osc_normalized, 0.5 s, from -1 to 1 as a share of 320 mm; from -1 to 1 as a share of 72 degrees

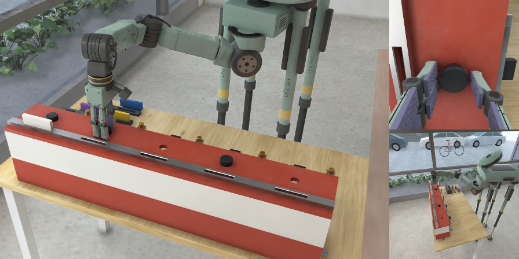R 791 -139 982, 0 -1 -100, -98 -22 0, 41. Base. Camera 1514 627 1679, -69 -45 -56, -55 83 2

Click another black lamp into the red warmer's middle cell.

[-0.053, -0.045, 0.099, 0.003, 0.000, -0.059, 0.23, 0.000, 0.000, 0.000]
